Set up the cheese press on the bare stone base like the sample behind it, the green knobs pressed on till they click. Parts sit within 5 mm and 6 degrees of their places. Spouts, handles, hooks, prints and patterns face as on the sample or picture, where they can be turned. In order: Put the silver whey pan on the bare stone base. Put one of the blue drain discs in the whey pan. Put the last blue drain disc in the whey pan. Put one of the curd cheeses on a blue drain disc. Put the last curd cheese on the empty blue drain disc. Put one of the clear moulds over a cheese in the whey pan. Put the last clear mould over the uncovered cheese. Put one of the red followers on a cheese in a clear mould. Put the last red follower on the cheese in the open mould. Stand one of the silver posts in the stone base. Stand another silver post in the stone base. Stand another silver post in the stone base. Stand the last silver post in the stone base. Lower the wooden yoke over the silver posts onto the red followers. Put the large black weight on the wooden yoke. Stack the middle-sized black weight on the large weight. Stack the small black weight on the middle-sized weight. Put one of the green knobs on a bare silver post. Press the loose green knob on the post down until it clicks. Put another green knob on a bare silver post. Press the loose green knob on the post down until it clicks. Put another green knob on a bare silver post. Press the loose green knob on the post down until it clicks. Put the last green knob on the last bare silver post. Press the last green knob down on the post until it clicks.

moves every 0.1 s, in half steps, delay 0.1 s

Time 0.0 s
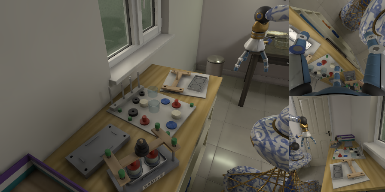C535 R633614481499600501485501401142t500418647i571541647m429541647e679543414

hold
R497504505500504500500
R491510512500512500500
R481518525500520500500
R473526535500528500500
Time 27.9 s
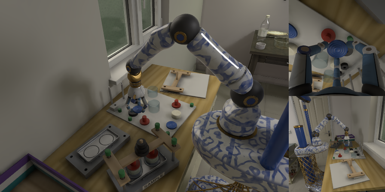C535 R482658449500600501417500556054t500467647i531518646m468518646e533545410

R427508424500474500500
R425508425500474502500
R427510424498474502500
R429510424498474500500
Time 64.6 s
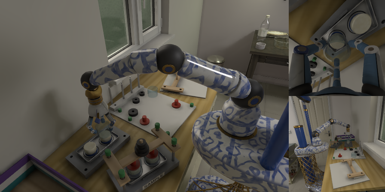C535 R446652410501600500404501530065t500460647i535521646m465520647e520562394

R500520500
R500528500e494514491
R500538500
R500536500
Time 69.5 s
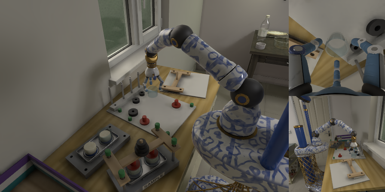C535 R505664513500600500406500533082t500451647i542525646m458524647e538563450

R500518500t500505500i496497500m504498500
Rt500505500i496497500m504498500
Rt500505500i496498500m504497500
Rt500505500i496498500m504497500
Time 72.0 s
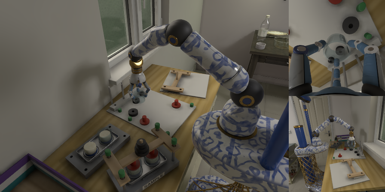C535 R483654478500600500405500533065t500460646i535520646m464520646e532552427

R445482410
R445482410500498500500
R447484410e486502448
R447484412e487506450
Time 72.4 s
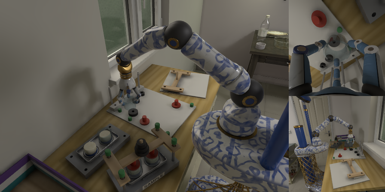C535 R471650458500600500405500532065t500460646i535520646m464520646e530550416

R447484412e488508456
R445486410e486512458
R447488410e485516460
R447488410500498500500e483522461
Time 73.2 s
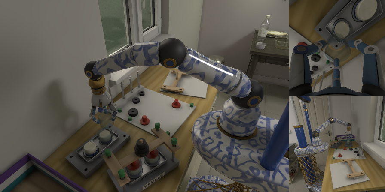C535 R446645417501600501405500531065t500460646i535520646m464520646e522558397

R447502410498498500500
R448510413
R452520425
R468528448
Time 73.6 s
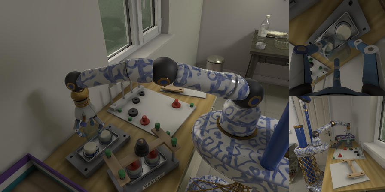C535 R435646398501600500405501530065t500460646i535520646m464520646e516572392

R483528471
R493516489
hold
R498500500
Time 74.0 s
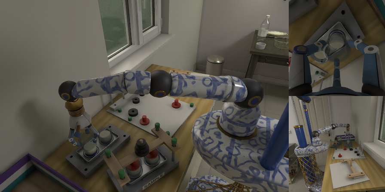C535 R431651392501600500405501530065t500460646i535520646m464520646e512584392

hold
hold
R502506502
R502514502i493495498m509496498
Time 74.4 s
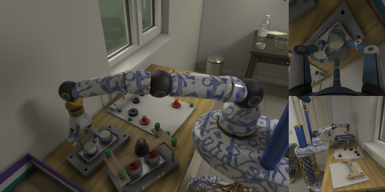C535 R431651392501600500405501530065t500460646i535520646m464520646e512584392

R502516502
R500520500
R500528500
R500536500
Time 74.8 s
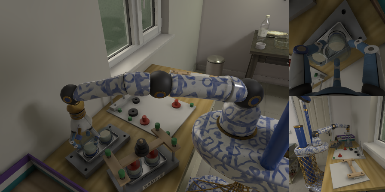C535 R431656392501600500405501530065t500460646i535520646m465521646e512584391

R500534500
R500526500
R500512500
hold
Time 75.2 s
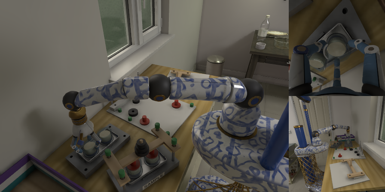C535 R431662392501600500405501530065t500460646i535520646m465521646e511588391

R500500500
R500500500i491496499m507494499
Rt500505499i493497499m506496499
Rt500502500i498499500m502499500
Rt500499500i501500500m500501500
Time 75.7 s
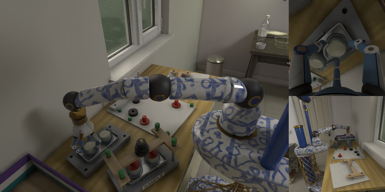C535 R431662392500600500405501530065t500460646i535520646m465521646e511588391

Rt500499500i502500500m499501500
R500500500500502500500t500498500i502501500m499501500
Rt500498500i502501500m498501500
R500494500t500496500i503502500m497502500
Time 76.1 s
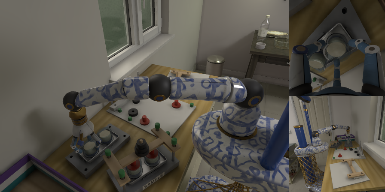C535 R431662392500600500405501531069t500458647i537521646m463522647e511588391

R500474500
R500456502500498500500m498501500
R500468502m499500500
R500490500
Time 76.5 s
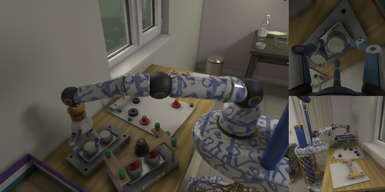C535 R431656392500600500405500530075t500455647i539522646m461523647e512585391

hold
hold
R510488510t500503500i498499500m502498500
R523480521t500509500i493496500m507496500
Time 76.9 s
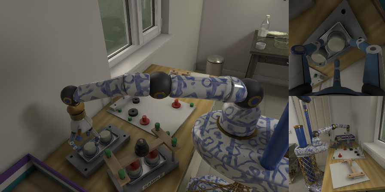C535 R431656392501600500405501530075t500455647i540522646m461523647e512585392

R544480539t500512500i490495500m510494500
R561486554t500512500i490495500m510494500e537408490
R572490564502502500500i490495500m510494500
R577496567t500505500i496498500m504497500
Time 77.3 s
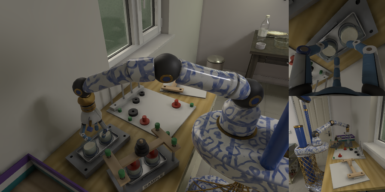C535 R442652402500600500405500531052t500467647i530517646m470517647e517568390

R577502569t500504500i496498500m504497500
R577504569500502498500i499499500
R577504569t500505498i494496498m507496498
R577506569t500501500i501500500m501500500
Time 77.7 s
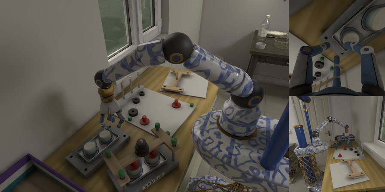C535 R459653417500600500405500532042t500472647i526515646m475514647e526553393

R577508567502502500500i499499500
R574510565t500498501
R575512567i499500501
R575516567
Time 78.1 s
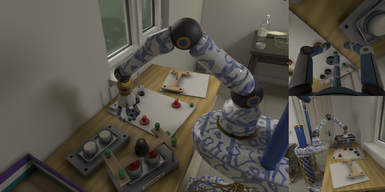C535 R476655432499600500405499533040t500472647i525514646m476514646e533544400

R569522562500502498500e513488530
R562526556e506496527
R546530541
R528528524
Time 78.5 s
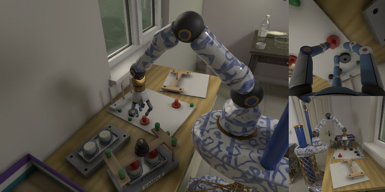C535 R491660445500600500406500533040t500472647i524514647m476514647e536541407

R510516510
R502506502
hold
hold
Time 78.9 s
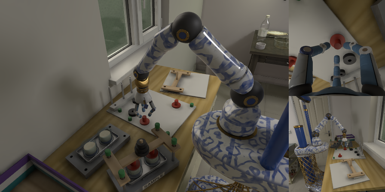C535 R493664447500600500406500533040t500472647i524514647m476514647e535542410

R498514498t500503500i497498500m502499500
R495528497t500505500i495497500m504498500
R498532498t500505500
R500528500t500505500i495497500m504498500
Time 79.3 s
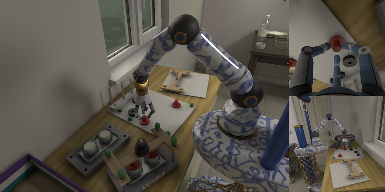C535 R492668447500600500406500533034t500475647i521512647m478513647e534544411

R500516500t500505500i495497500m504497500
Rt500505500i495497500m504497500
Rt500505500i495497500m504497500
Rt500505500i495497500m504498500
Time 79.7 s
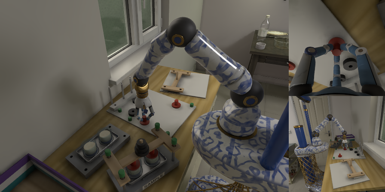C535 R492671447500600500406500533023t500481647i516509647m482510647e532547412

Rt500501500i499499500m501500500
Rt500504498i494496497m506497498
Rt500508496i489494494m510494495
Rt500511495i486492492m513493493
R500496500t500510495
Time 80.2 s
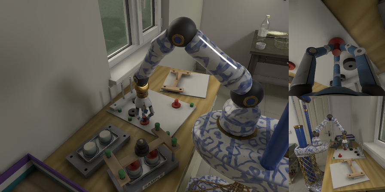C535 R492671447500600500406500533020t500482647i515509647m483509647e532546412

R495480497i488492493
R485462489
R465450471
R442444454500498500500
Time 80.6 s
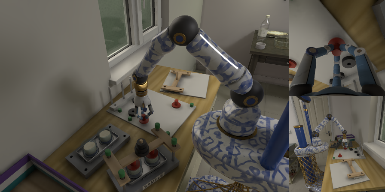C535 R491666446500600500406500533019t500483646i514508647m484509646e533545410

R429448442
R422454438500498500500
R418460437
R417464435500498500500
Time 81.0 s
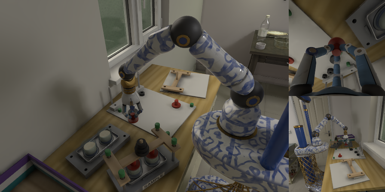C535 R476655434500600500405500532019t500483646i514508647m484509646e533544402

R417468435e474534465
R417472435500498500500
R420480438
R428492445500498502500
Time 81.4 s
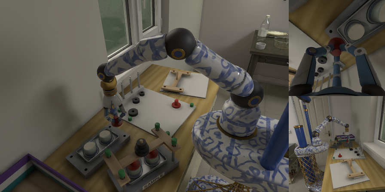C535 R458647419501600501405501531019t500483646i514508647m484509646e527552395

R450508460
R470520476
R488514491
hold
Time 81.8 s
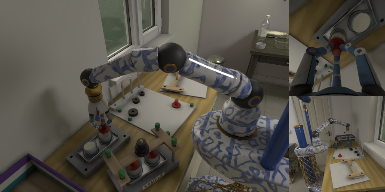C535 R446648410501600501405501530019t500483646i514508647m484509646e521561392

hold
R500506502
R500514502
R500518502
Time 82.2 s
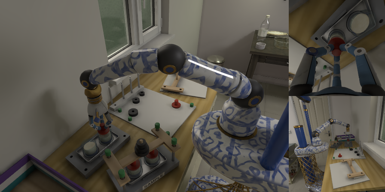C535 R445650410500600501405500530019t500483646i514508647m484509646e520562392

R500516500
R500516500
R500516500
R500510500
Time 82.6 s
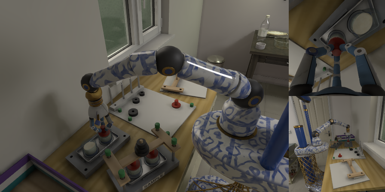C535 R445653410500600501405500530019t500483646i514508647m484509646e520563393

hold
hold
hold
Rt500507497i491495495m509494495
Rt500502499i497498499m503498499
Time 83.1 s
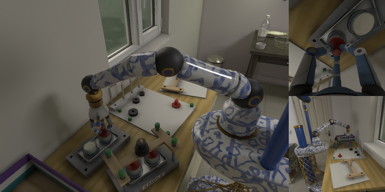C535 R445655410500600501405500530018t500483646i514508647m484509646e519564393

Rt500499500i501500500m499500500
R500500500500502500500t500499500i501501500m499501500
Rt500498500i502501500m499501500
R502496500t500498500i502501500m498501500
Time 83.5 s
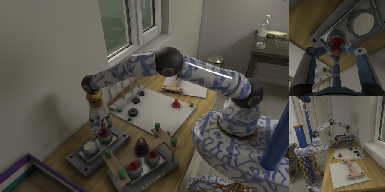C535 R445655410500600501405500531022t500481647i516509647m482510647e519564393

R500480500t500494500i506503500m495503500
R500464502500498500500t500492500i508505500m493504500
R510460508i507504500m495503500
R522466517
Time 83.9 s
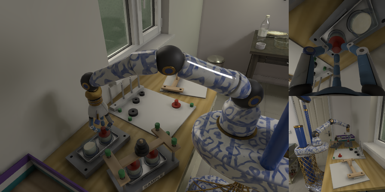C535 R445651410500600501405500530032t500476647i520512647m478512647e520562393

R544478533
R564488549
R577496558
R580502564500502500500
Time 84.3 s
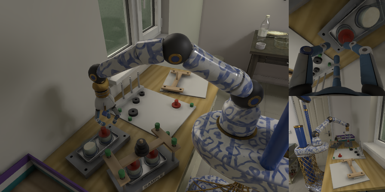C535 R455646417500600501405500530040t500472647i524514647m476514647e527552395

R582506563e535458517
R584508563
R582510563
R582510563500502498500
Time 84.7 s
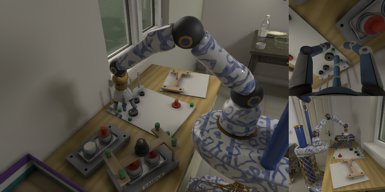C535 R473647431499600501405499531040t500472647i524514647m476514647e535542399

R582512561
R582514561
R580514564
R580514564
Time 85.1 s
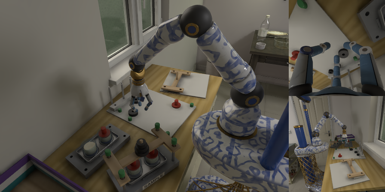C535 R491650445499600501405499532040t500472647i524514647m476514647e542536406

R582514561500502500500
R582516561e518494533
R580516562
R579518560500502498500
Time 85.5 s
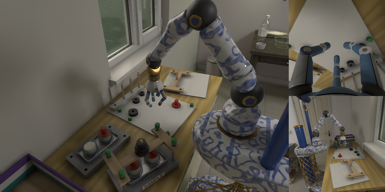C535 R509654459499600500405499532040t500472647i524514647m476514647e547534415

R582518561
R580520562
R577522558
R570524554
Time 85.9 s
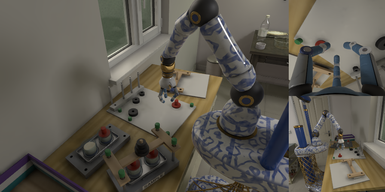C535 R528658473500600500406500533040t500472647i524514647m476514647e551534425

R554524541500500500500
R535522527
R515512513
hold
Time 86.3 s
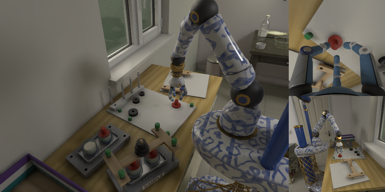C535 R540663482500600500406500533040t500472647i524514647m476514647e554536434

R500500500
hold
R500502500t500503500i497498500m503499500
R502514500t500505500i495497500m505498500
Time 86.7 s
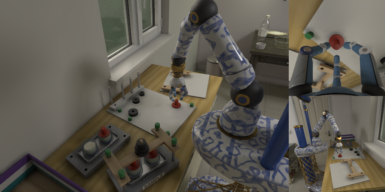C535 R540664482500600500406500533040t500472647i524514647m476514647e554537435

R502528502t500505500
R500532502500502500500t500505500i495497500m505497500
R500528500t500505500i495497500m505497500
R500516500t500505500i495497500m505497500
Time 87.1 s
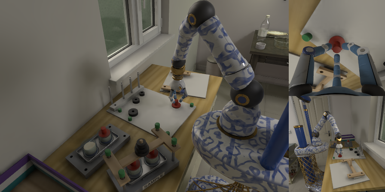C535 R541669483500600500406500534029t500478647i520511647m480512647e552540438

Rt500505500i494497500m505497500
Rt500505500i494497500m505497500
R500500500t500503499i495497498m504497498
Rt500506496i491495494m509495494
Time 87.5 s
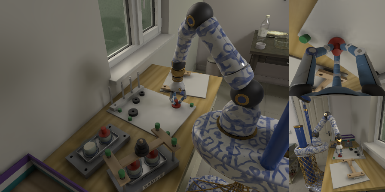C535 R541671483500600500406500534021t500482647i516509648m484509648e552541439

Rt500510494i487492491m513492491
Rt500510495m513493493
Ri488493493m512493494
R500496498
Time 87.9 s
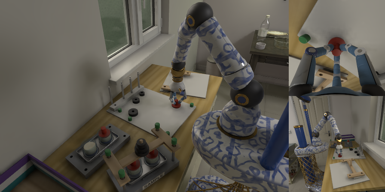C535 R541671483500600500406500534019t500482646i515508646m485509646e552541439

R495484495i488493494
R485470487
R462462470
R442460452e486480438
